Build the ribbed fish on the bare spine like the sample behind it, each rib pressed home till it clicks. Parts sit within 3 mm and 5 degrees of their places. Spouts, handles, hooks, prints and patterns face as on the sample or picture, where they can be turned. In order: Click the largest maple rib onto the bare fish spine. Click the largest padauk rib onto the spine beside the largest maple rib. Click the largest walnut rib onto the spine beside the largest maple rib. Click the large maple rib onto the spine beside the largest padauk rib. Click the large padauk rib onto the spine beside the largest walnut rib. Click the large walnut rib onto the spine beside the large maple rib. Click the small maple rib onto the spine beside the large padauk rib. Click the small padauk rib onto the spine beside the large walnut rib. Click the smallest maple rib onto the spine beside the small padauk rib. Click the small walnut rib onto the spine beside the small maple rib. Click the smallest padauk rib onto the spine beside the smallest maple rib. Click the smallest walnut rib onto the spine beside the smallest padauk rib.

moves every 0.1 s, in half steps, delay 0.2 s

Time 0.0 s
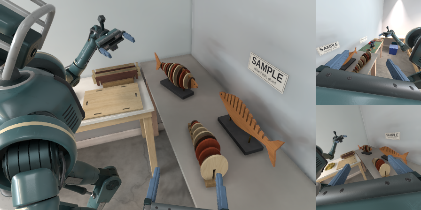C537 R508591315516508598599502483110e442635267 L457577458561507421423526442110e372628496

hold
B500499500
B500495500
B500490500
B500485500
B501481500
B501477500
B501473500
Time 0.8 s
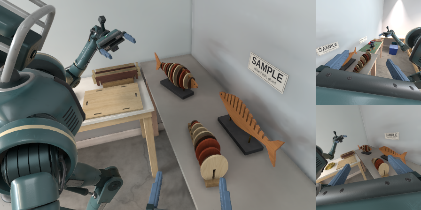C537 R510591309516508598599502483110e445635262 L459577452561507421423526442110e374628490

B501470501
B501467501
B501465500
B501464500
B501463500
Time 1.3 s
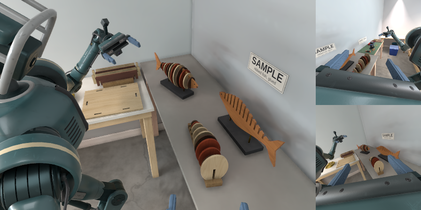C537 R517591296516508598599502484110e452635247 L466577439561507421423526442110e381628475

B501463500
B501463500
B501464501
B501466501
B501468500
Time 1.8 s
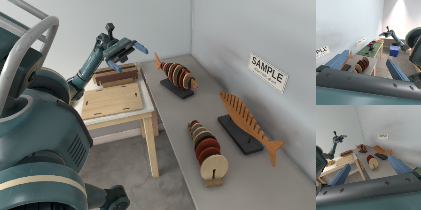C537 R525591278516508598599502484110e461635229 L474577421561507421423526442110e389628457

B500471500
B500474500
B501478500
B501482500
B500487500
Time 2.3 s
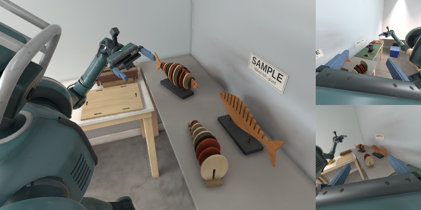C537 R532591264516508598599502484110e467635215 L480577406561507421423526442110e396628444

B500492500
hold
hold
hold
hold
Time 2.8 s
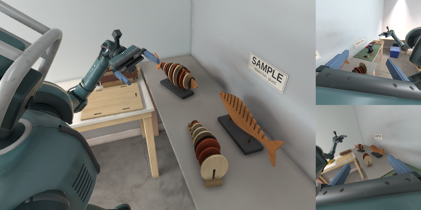C537 R534591259516508598599502484110e469635212 L483577402561507421423526442110e397628440

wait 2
L500498498
L500490494496502496500
L503478486493504490500e508500500
L505468478489508485500e512498503
L504456472487510481500e518496503
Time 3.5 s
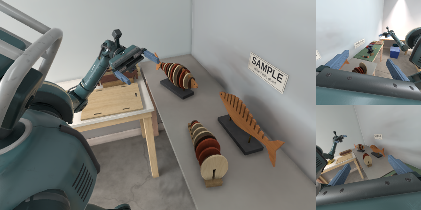C537 R534591259516508598599502484110e469635212 L483575401561504421423527442110e398628440

L504444470481510479500e524498501
L504434466475510476500e528498502
L504428464471512474500e532498504
L504420466467512474500e538494504
L506416470465510478500e542492503
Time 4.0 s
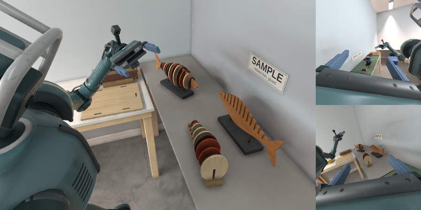C537 R534591259516508598599502484110e469635212 L484561393552479417423532444110e405627441

L510416473463508482500e544490503
L516418475459504486500e546486503
L525426477458502491500e548482503
L537438478462500502500e550478503
L550452473465496512500e552472501
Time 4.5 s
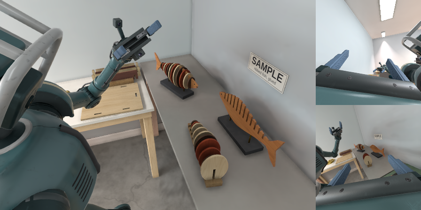C537 R534591259516508598599502484110e469635212 L487539385539444427425526440110e417623442

L562468466471494520500e554466501
L573492456478490531500
L581518447488488539500e550460499
L584538441495488548500e550458497
L584558441499488554500
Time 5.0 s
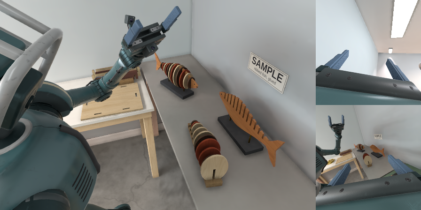C537 R534591259516508598599502484110e469635212 L503531376554435446427495432110e432614442

L577572445499488556500
L567582446503486558500e551462485
L555592447509486557500
L543602450513484555500
L530606460519482553500
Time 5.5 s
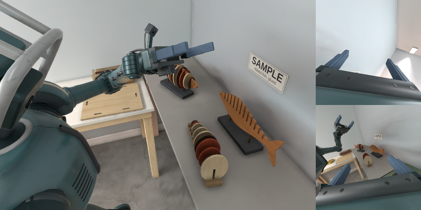C537 R534591259516508598599502484110e469635211 L524548360584470455446463424110e445604439

L516606469523482549500
L505604478527482546500
L497598488529482544500e531454482
L488588499532482538500e527452480
L482580507532482534500e523458483
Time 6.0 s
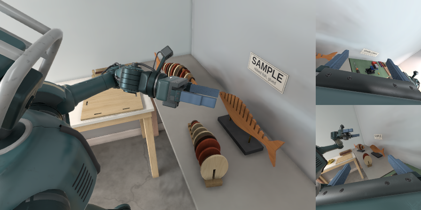C537 R534591259516508598599502484110e469635211 L529576351593519469478462410110e456594433

L479568513530482528500
L479556517529484524500
L481546521525486522500
L483536521523488517500
L485526517519490513500e509476490
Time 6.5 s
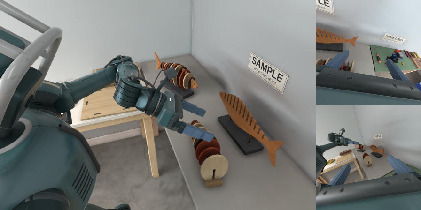C537 R534591259516508598599502484110e468635212 L524596355586551496502488401110e461586429

L487518513513492509500
L491512510510494507500
L496506504
hold
L500500500
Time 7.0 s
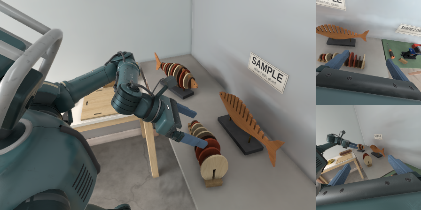C537 R534591259516508598599502484110e469635211 L521601358582557507509500400110e463582427

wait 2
L504512500500500500460
L508524500500500500460
L510530503500500498460
L510532503500500498460
L510534503500500500460
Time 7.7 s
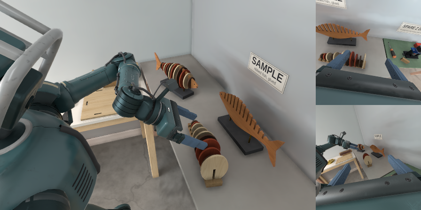C537 R534591259516508598599502484110e469635211 L522604358582557507509500400096e463584427

L510536503500500500460
L510534503500498498460
L512534503500498498460
L512534501500500500460
L510534503500500500467
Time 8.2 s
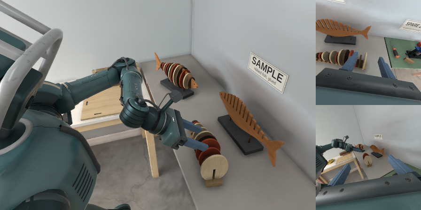C537 R534591259516508598599502484110e469635211 L525614359582556508510500400051e462590427

L510536503
L510536503
L510534501500500498500
L510534501
L510532501
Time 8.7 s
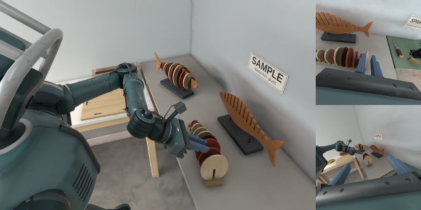C537 R534591259516508598599502484110e469635211 L528623359582556508510500401014e462595427

L508526502
L504514500
L502506500
hold
hold
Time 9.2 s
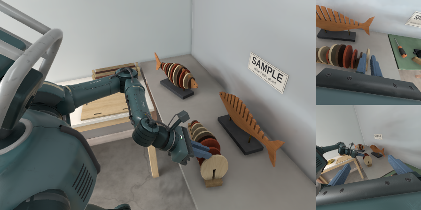C537 R534591259516508598599502484110e469635211 L530629359583555508510500400014e462598427

L502512500
L506526500498500498500
L510540501
L512544503
L512540501
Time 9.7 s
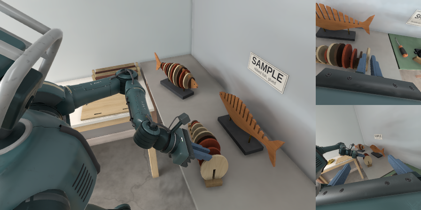C537 R534591259516508598599502484110e469635211 L531633359583555508510499400014e461601426

L510532501
L504518500
hold
L500500500
hold
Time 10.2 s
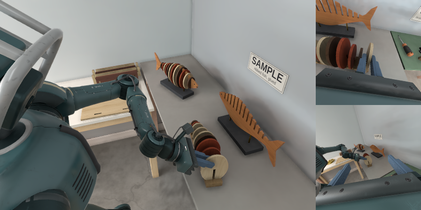C537 R534591259516508598599502484110e469635211 L533641360583555508510499400014e461605426

L500500500500500500487
hold
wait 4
L500498500
L500482500
L500460500
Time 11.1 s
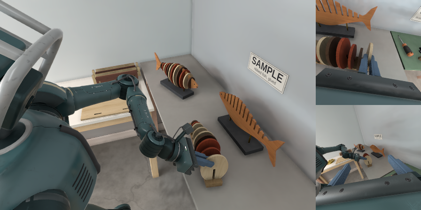C537 R534591259516508598599502484110e469635211 L533641360583555508510499401007e461605426

L500436500
L502416502500498500500
L506402508
L509392517500496500500
L514394529502494500500
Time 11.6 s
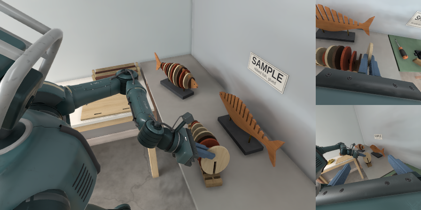C537 R534591259516508598599502484110e469635211 L533623361583555508511499401007e462595427

L524396537502494500500
L531406552500494500500
L538418566500494498500
L545436581500492498500
L551454587500492498500
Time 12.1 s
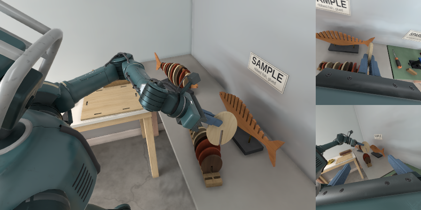C537 R534591259516508598599502484110e469635212 L539599370582555513515500401007e459581430

L556472594500494500500
L558486598500494500500
L558496600500494498500
L556502600500494498500
L554506597500494498500
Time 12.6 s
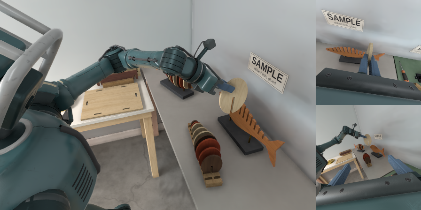C537 R534591259516508598599502484110e469635212 L553590395581555518522499402007e455580434

L554512595500494500500
L555526589502496500500
L547536577
L527544546500498498500
L509544517
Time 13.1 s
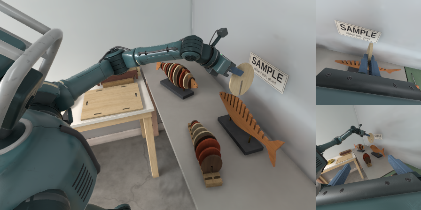C537 R534591259516508598599502484110e469635211 L568594421581555521526500403007e455583434

L502528500
hold
hold
hold
L496512496
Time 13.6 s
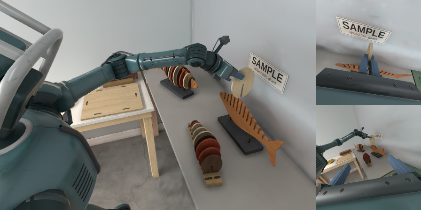C537 R534591259516508598599502484110e469635211 L570601425581555522527499404007e455586434

L494526496502500502500
L496548498
L498566500
L500568500
L500558500
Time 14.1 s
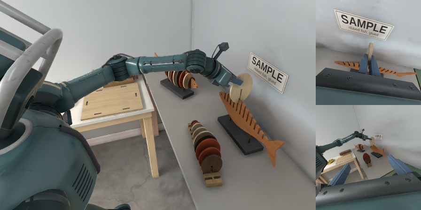C537 R534591259516508598599502484110e469635211 L570610424580555523527500404007e455591434

L500544500
L500532500498500500500
L500518500
hold
L500500498
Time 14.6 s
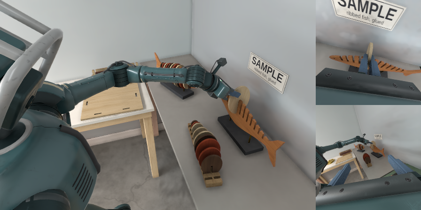C537 R534591259516508598599502484110e469635211 L570621425580555522527500404007e454596434

hold
L500502498
L500512500
L500526500
L500540500
L500544500
L500540500
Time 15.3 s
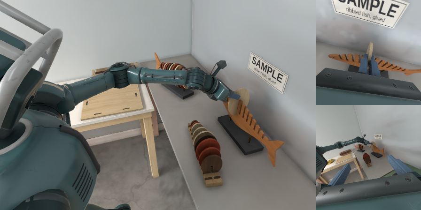C537 R534591259516508598599502484110e469635211 L570625425580555522527500404007e454598434

L500534500
L498528500
L498524500500500502500
L498528500500500506500
L498544500497500510500
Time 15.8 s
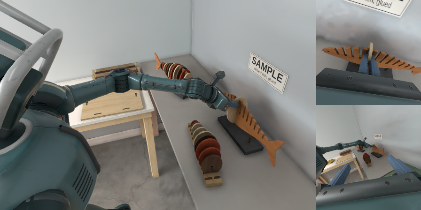C537 R534591259516508598599502484110e469635211 L570634425581555522527500404007e454602433

L496558500497500514500
L496570498497500516500
L496572498
hold
hold
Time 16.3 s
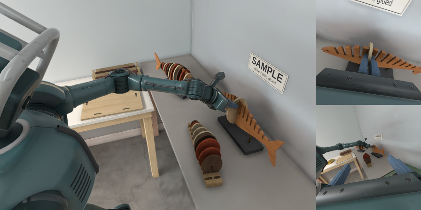C537 R533591259516508598599502484110e468635212 L570635425580556522527500404007e454602433

hold
L496546500498502508500
L498524500500502504500
L498508500500500500500
L500496498500500498500e498490504
